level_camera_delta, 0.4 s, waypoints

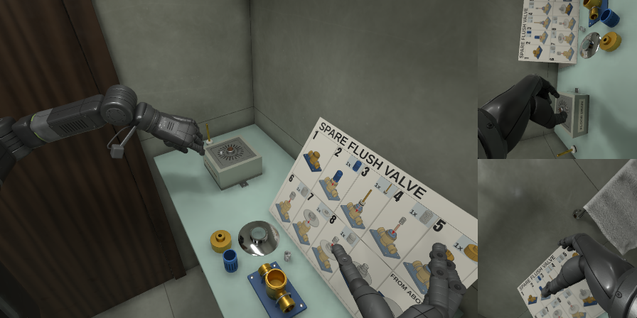R 166 331 205, 15 2 99, 98 -11 -15, 96, tips 15 -12 123, 21 106 124, 4 106 125, -13 107 122, -28 104 102. L -157 459 618, 19 86 47, -94 2 33, 21, tips 15 -22 124, 15 -72 126, 6 -43 74, -10 -40 66, -22 -39 60. Base. Camera 636, -4 62 78, 100 7 0

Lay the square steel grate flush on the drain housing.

done
